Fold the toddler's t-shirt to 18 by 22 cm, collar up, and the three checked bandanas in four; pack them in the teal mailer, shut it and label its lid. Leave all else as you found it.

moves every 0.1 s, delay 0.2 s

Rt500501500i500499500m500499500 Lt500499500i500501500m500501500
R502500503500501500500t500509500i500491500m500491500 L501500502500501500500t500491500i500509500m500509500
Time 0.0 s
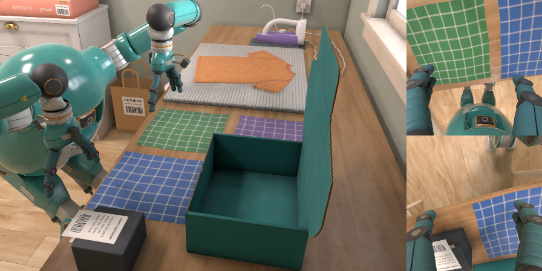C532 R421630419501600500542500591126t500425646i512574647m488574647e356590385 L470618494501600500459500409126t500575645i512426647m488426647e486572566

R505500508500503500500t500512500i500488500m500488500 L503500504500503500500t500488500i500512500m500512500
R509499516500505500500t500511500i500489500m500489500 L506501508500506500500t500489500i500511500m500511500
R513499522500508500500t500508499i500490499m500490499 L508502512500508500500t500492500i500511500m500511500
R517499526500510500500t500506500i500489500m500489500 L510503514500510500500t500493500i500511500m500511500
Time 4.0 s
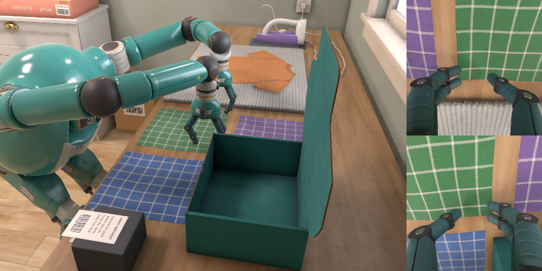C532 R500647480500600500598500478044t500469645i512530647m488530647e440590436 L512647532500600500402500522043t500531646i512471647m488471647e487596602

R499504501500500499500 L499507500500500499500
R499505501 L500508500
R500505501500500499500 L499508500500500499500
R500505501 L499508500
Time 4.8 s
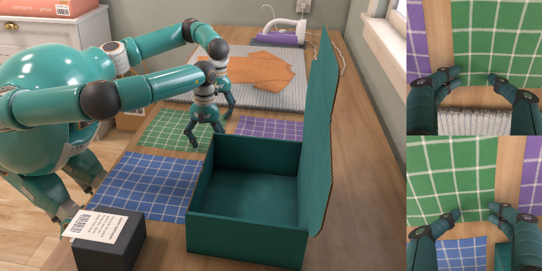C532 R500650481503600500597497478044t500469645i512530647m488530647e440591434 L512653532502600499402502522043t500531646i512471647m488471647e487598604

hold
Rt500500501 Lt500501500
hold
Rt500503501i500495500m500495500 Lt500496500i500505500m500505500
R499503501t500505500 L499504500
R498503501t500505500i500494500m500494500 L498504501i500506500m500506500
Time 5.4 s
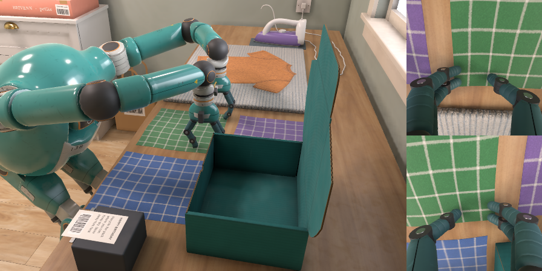C532 R500650481503600500597497478042t500470646i512529647m488529647e440591434 L512653532503600499402503522042t500530645i512471647m488471647e487598604

R498503500t500505500i500494500m500494500 L498504501t500496500i500506500m500506500
R498503500t500505500i500494500m500494500 L498504501t500496500i500506500m500506500
R498503500t500505500i500494500m500494500 L498504501t500496501i500506500m500506500
R498503500t500505500i500494500m500494500 L498503501t500496501i500506500m500506500
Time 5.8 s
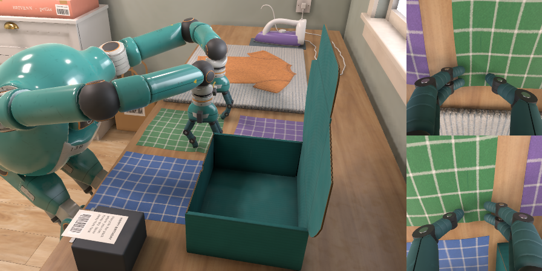C532 R499650481502600500598498478030t500475645i512522647m488522647e440591434 L510653532503600499402503522031t500526645i512478647m488478647e486598604

R498502500t500505500i500494500m500494500 L498504501t500496500i500506500m500505500
R498502501t500505500i500494500m500494500 L498504501t500495500i500506500m500506500
R498502501t500505500i500494500m500494500 L498504501t500495500i500506500m500506500
R498502500t500505500i500494500m500494500 L497503501i500506500m500506500
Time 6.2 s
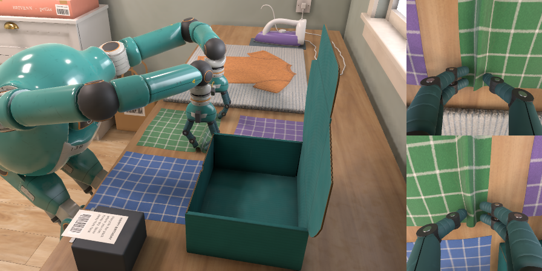C532 R497650482503600500597497478017t500481645i512515647m488516647e439591433 L509653533503600499402503522020t500522645i512485647m488484647e486598605

R498502500t500504500i500494500m500495500 Lt500495500i500506500m500506500
R498502500t500504500i500494500m500495500 L498503501t500495500i500506500m500506500
R498502501t500504500i500494500m500495500 L497503501t500495500i500506500m500506500
R498502501t500504500i500494500m500495500 L497503501t500495500i500506500m500506500
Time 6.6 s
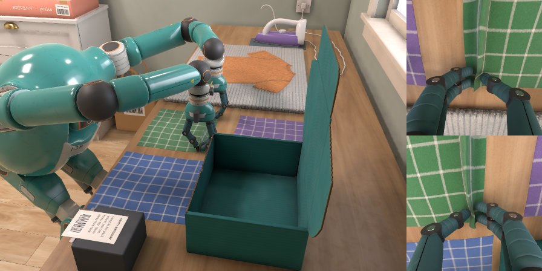C532 R496650482503600500597497478006t500486645i512508647m488509647e439590432 L508653533503600499402503522008t500517645i512492647m488491647e486597605

R497502501t500504500i500494500m500495500 L497503501t500495500i500506500m500506500
R497502500t500504500i500495500m500495500 Lt500495500i500505500m500505500
Rt500505500m500495500 Lt500495500
Rt500502499i500497499m500497499 L499504500t500498499i500502499m500502499
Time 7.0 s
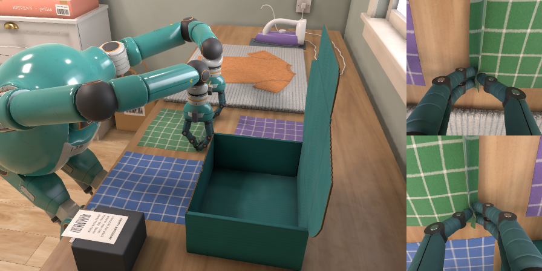C532 R495650482503600500597497478000t500489646i512504648m488505647e439590432 L507653533503600499402503522000t500513646i512497647m488497647e486597606

Rt500513494i500488494m500489495 Lt500486494i500511495m500512495
Rt500524486i500479488m500480489 Lt500476487i500520489m500520489
Rt500532480i500473484m500474485 Lt500468480i500526484m500526484
Rm500475485 Li500525485m500525485
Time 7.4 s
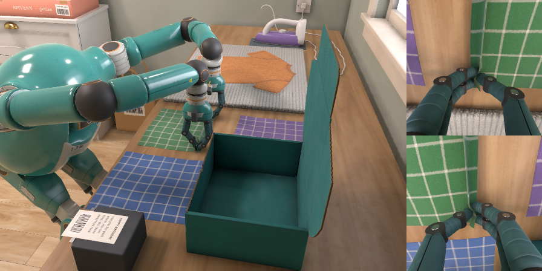C532 R495650482503600500597497478000t500490646i512502647m488503647e439590432 L507653533503600499402503522000t500511646i512499647m488498647e486597606

R500502498499500500500 Lt500470481
hold
R500501498 L500503502
R500498499 L499499501
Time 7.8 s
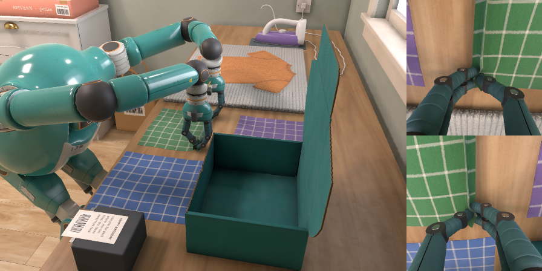C532 R495650483503600500598497478000t500491645i512501647m488502646e439590432 L507653533503600499402503522000t500511645i512499647m488498647e486597606

R499494499 L498495501
R497488500 L496489501e498492500
R495484501500500499500 L494484501
R492482502 L491482502500500499500
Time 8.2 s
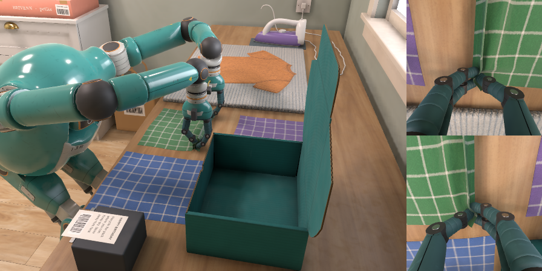C532 R495648483503600500598497478000t500492645i512501647m488502647e438589432 L506650533503600499402503522000t500510645i512500646m488499647e485596606

R489482502e493485497 L489483503
R486483503499500499500e492485496 L486484504500500499500
R484485503e492488494 L484486504500500499500
R482488503500500499500 L482489504500500498500
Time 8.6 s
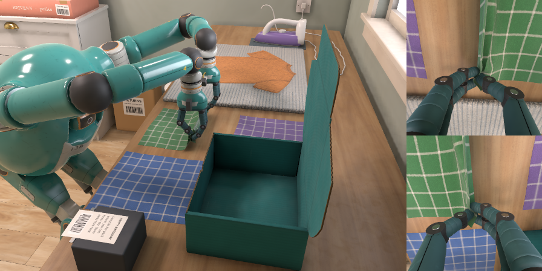C532 R490641484505600499597495478000t500492645i512501646m488502647e436583430 L501643534504600499402504522000t500510645i512500646m488499647e484593607

R481491504500500498500 L481491504500500498500
R480494504500500498500 L480494505500500498500
R479496504499500498500 L479496505
R479499504499500498500 L479499505500500498500
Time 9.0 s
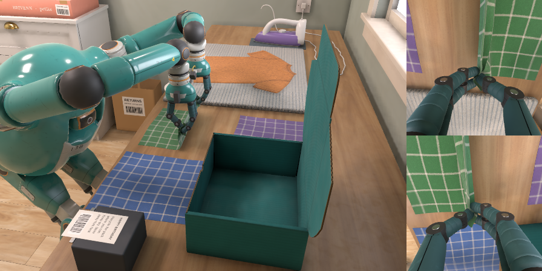C532 R482636486508600499597492478000t500492645i512501646m488502646e432579427 L493639535508600499403508522000t500510645i512500646m488499647e481591610

R479501505 L479502505500500498500
R479505505500500498500 L480506505499500498500
R480508504500500498500e494495495 L480509505
R482510503 L482511504500500499500
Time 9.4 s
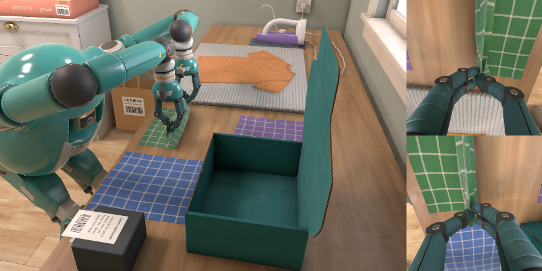C532 R473637488511599498597489478000t500492645i512501646m488502646e430577424 L484640537511599498403511521000t500510645i512500646m488499647e479591613

R484512503500500499500 L484512504500500498500
R486514503 L487514503
R488514503500500499500 L489514503500501499500
R492512501 L493512501e505513498
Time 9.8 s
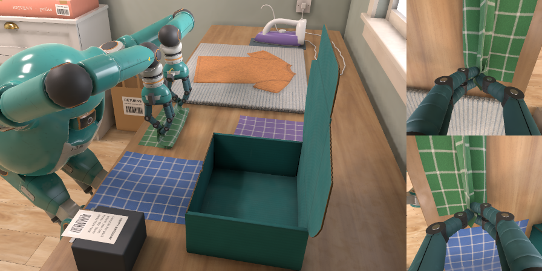C532 R466642490513599498597487478000t500492645i512501646m488502646e428577423 L477645539513599497403513521000t500510645i512500646m488499647e478591615

R496508500 L496508500e510525495
R498505500 L498506502e510531496
R498503501 L499503502500499500500e506521500
Le503510500
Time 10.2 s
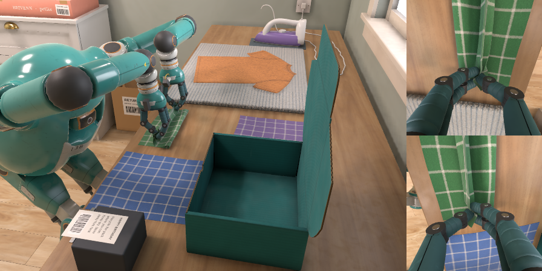C532 R463646490514599498597486478000t500492645i512501646m488502646e429578422 L475649539513599497403514522000t500510645i512500646m488499647e481600614

hold
L500500500
R501499499
R502498499 L502498500
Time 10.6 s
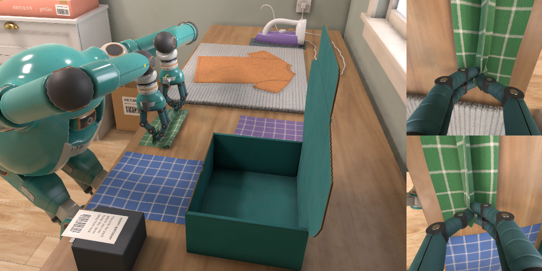C532 R463646490513599498597486478000t500492645i512501646m488502646e429578422 L475649540513599497403514521000t500510645i512500646m488499647e482603614

R505496499 L504496500
R508493498500500501500 L508493499500501501500
R511491497 L511491498
R513490496500500501500 L513489497501500502500
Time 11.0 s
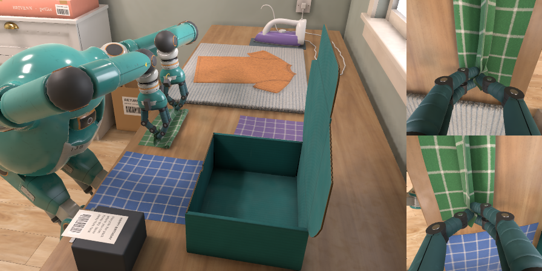C532 R465644490513599498597487478000t500492645i512501646m488502646e429578422 L476647539513599497403513522000t500510645i512500646m488499647e482602614

R515490496500500502500 L514489497501500502500
R517490496 L516490497
R517490496 L517490497500500501500
R518490495 L519490496
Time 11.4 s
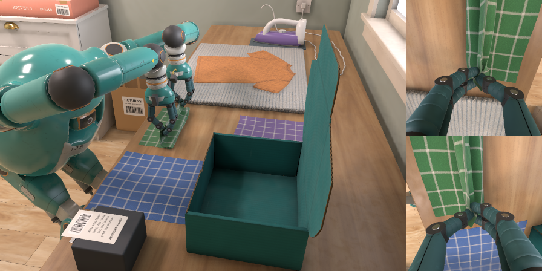C532 R471640488511599498597489478000t500492645i512501646m488502646e430578424 L482643538510599498403511522000t500510645i512500646m488499647e483603612

R519491495e502497506 L519491496
R515494496 L515494498500500499500
R509497498499500499500 L508497499500500498500
R499504500499500497500 L498504500499500496500
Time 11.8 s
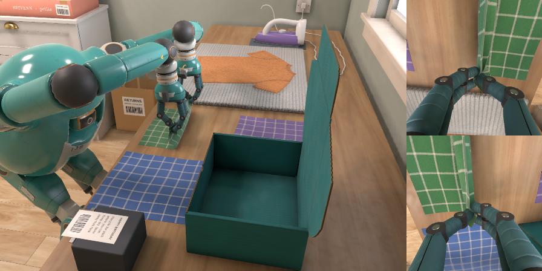C532 R478636487510599498597489478000t500492645i512501646m488502646e430578426 L490639536510599498403510522000t500510645i512500646m488499647e485603609

R490511501499500495500 L490512502499500495500
R486515502499500494500 L487515504499500495500
R486515503499500495500 L487515504499500495500
R487514503499500496500 L488514503499500495500
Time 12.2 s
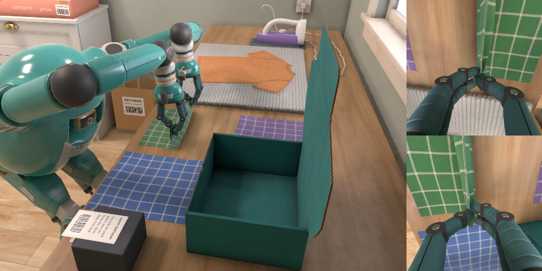C532 R476640487517599496596483478000t500492645i512501646m488502646e430578424 L487643537516599496404516521000t500510645i512500646m488499647e483603611

R489512502499500496500 L488513503499500496500
R491509501499500496500 L491510502499500496500e496497506
R493507501 L494507502
R496504500500500499500 L497504501500500499500
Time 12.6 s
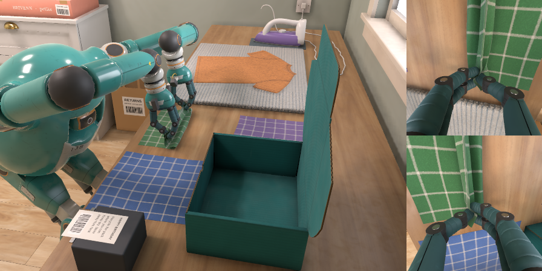C532 R471645488523597495595477479000t500492645i512500646m488502646e429578423 L483648538523597495405523521000t500510645i512500646m488499647e482603614

R499502500
hold
hold
R499500500t500529481m500477486 L499500501i500523486
R498500500500500501500t500520488i500486491m500486491 L498500501501500501500t500479488i500513491m500514491
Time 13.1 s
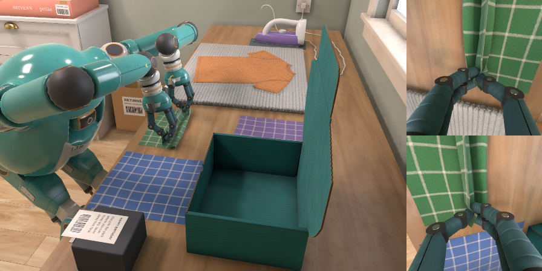C532 R470646488524597495595476479000t500492645i512500646m488502646e429578423 L482649538523597495405524521000t500510645i512500646m488499647e482603614

R497499500500500502500t500499497i500508498m500507498 L496500501501500502500t500499497i500491498m500493498
R496499500501500503500t500482500i500521500m500522500 L496500501500500503500t500516500i500476500m500476500
R496500501501500503500t500478501i500524501m500525501 L496499501500501503500t500521501i500476501m500475501
R496499501501500503500t500480502i500523501m500522501 L495499501501501503500t500519502i500477501m500478501
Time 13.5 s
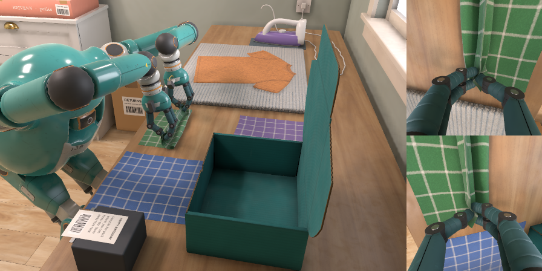C532 R469646489521598495595478478002t500488643i512507645m488508645e429578423 L480649538521598495405521521003t500512643i512492645m488492645e482603614

R496499501501500504500t500492501i500513501m500510501 L495499501501500503500t500508501i500488501m500490501
R496499501i500505500 L496499501501500503500i500495500m500497500
R496498502500499503500 L497498501500500503500
R496497501500499503500 L497497500500500503500
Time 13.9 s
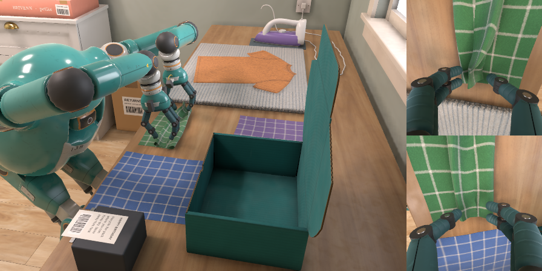C532 R467646489517599497596483478041t500470646i512528647m488528647e429579422 L478648539517599497404517522041t500530645i512472647m488472647e482603614

R497496501501500502500 L497496500501500503500
R498495500501501502500 L497495500501500502500
R498495500500500502500 L497495501500500502500
R498495501500500502500 L498495501500500502500
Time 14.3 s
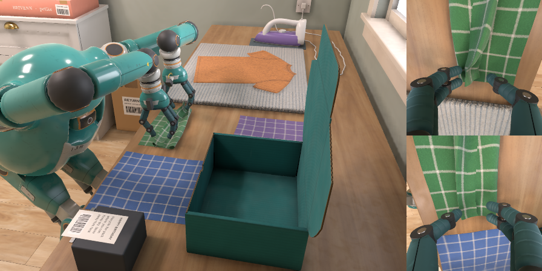C532 R466644489513599498597487478040t500471646i512528647m488528647e429579422 L477647539513599497403513522040t500530646i512472646m488472647e482602613

R498496501 L499496500
R499497500500500501500e499497501 L499498500501500501500
Re499496502 L499499500
hold
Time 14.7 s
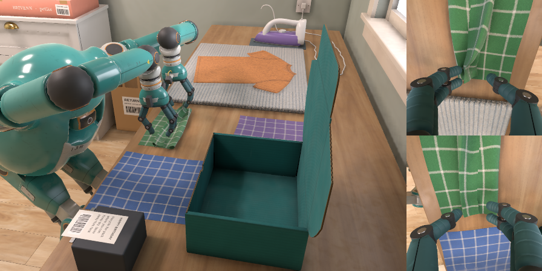C532 R465642490511599498597489478040t500471646i512528647m488528647e429578423 L476645539511599498403511522040t500530646i512472646m488472647e482602613

hold
R498502500501500502500 L500502501500500502500
R496504500501500505500 L499504502501500505500
R494506500502500508500 L497506503502500508500
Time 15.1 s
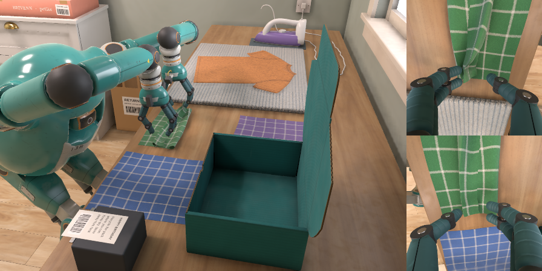C532 R464643490510600498597490478040t500471646i512528647m488528647e429577423 L476645539509600498403509522040t500530646i512472646m488472647e482602613

R493508501502500510500 L496507503502500510500
R494510501503500511500 L496508502502500511500
R495510501503500512500 L496509501502500512500
R494507500502500511500 L495507501502500511500
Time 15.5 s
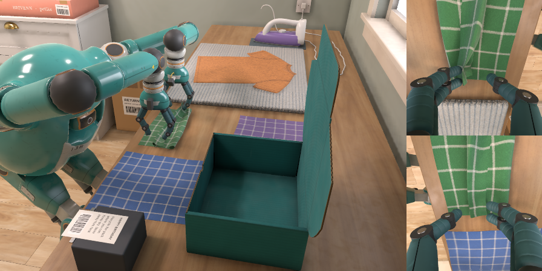C532 R462646490496600501597505478040t500471646i512528647m488528647e431582423 L474648541495600501403495522040t500529646i512472646m488472647e482604614

R493504501502500509500 L493505502502500509500
R491501502502500506500 L490502502502500506500
R489500503501500504500 L488500503501500504500
R487500503 L486499503501500502500
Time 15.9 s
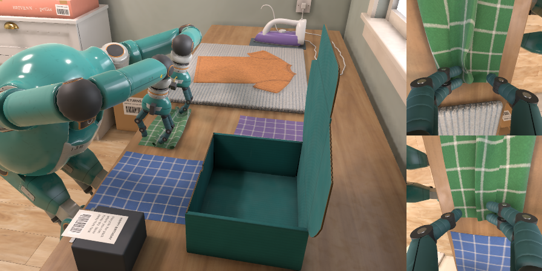C532 R458648491482598505596519478040t500471646i512528647m488528647e432586423 L471651541482598504404481522040t500529646i512472646m488472647e483606613

R486500503500500502500 L484500504501500502500
R486499503501500503500 L485500503500500502500
R486499503501500503500e498497499 L485499503500500503500
R486499503500500502500 L485499503501500503500
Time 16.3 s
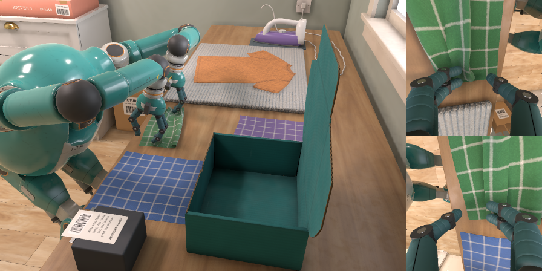C532 R452648492478597505595522479040t500471646i512528647m488528647e432586422 L464650543479598505405478521040t500529646i512472646m488472647e482605614

R486499503500500502500 L485499504501500502500e498496501
R486499503501500503500 L486499503500500502500e497495503
R487499503 L486499503500500503500e497495502
R490497502500500502500 L489498503501500503500e499498501
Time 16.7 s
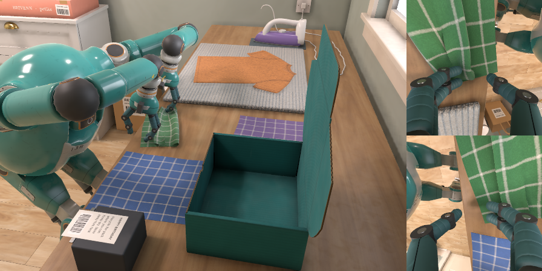C532 R446648493475597506594526479040t500471646i512528647m488528647e431584421 L458650544475597506406475521040t500529646i512472646m488472647e481604615

R492495502500500503500 L492496502501500502500
R494492501501500503500 L494492501500500502500
R496489501501500502500 L495488501500500502500
R497489500 L497489501500500502500
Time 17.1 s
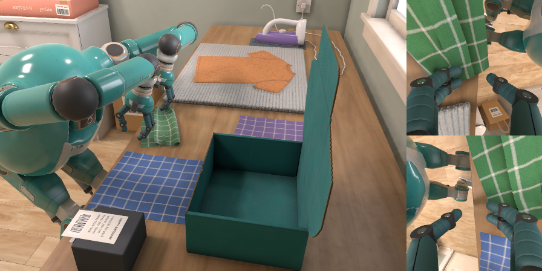C532 R442645494472596507593529479040t500471646i512528647m488528647e431584421 L454648545472596507407471521040t500529646i512472646m488472647e481603615

R498492500500500501500 L498492500
R499496500 L499496500
L500499500
hold
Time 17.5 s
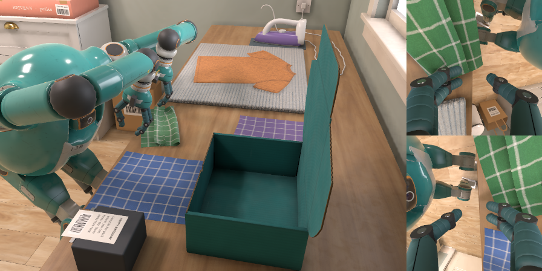C532 R441642494470595507593531479040t500471646i512528647m488528647e430582421 L453644546470595507407469521040t500529646i512472646m488472647e481602615

hold
R504500500500499499500t500509500i500492500m500491500 L501500499501499500500t500491500i500508500m500508500
R508500500500498498500t500512500i500488500m500487500 L503500499501498499500t500488500i500512500m500512500
R512500500500496497500t500504500i500498500m500498500 L505500498500497497500t500489500i500512500
R515500500500495496500t500509497i500493498m500492498 L506500498500495496500t500492498i500506499m500506499
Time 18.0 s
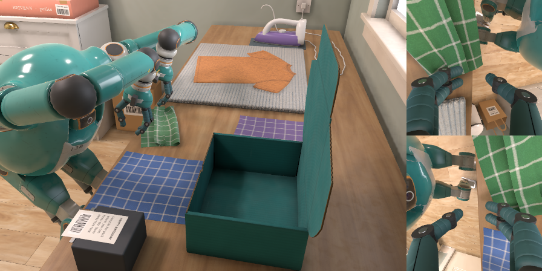C532 R443642494471596507594529480027t500477646i512522647m488522647e430582421 L453644545471595507407470520028t500523646i512477646m488478647e481602614

R518500499500495495500t500504500i500496500m500496500 L506500497500494495500t500497500i500502500m500503500
R520500499500495494500t500509498i500493499m500492498 L507501497500494495500t500493498i500505499m500505499
R520500500501494494500t500517493i500487496m500486495 L507501497500495495500t500486494i500511496m500511496
R520501501501494494500t500501500i500499500m500498500 L507501497501494495500t500502500i500500501m500500501
